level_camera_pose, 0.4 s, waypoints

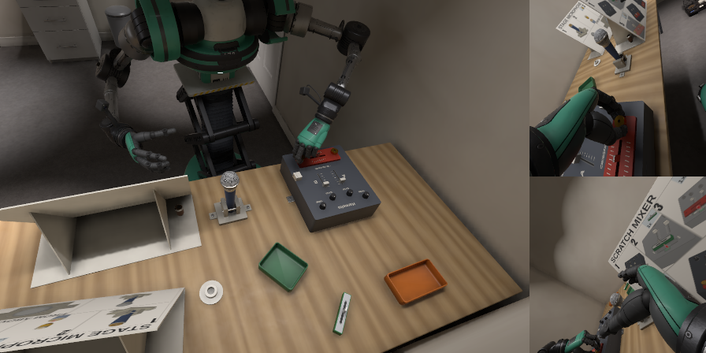R -222 530 552, 99 -16 2, 2 -1 -100, 96, tips 15 -12 123, 21 106 124, 4 106 125, -13 107 122, -28 104 102. L 175 642 654, 0 100 0, 64 0 77, 17, tips 17 -31 124, 24 -61 125, 6 -63 125, -10 -42 57, -22 -41 52. Base. Camera 744, 6 76 65, 100 -8 0
R445633388599484502502499400096t500500500i500500500m500500500r500500500l500500500 L544661413500600500564500577017t500500500i500500500m500500500r500500500l500500500 B500500500

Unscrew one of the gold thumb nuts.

R445633388599484502502500400096 L544661413500600499498501600002t500485495i499509497m500508497r500499499l500499499
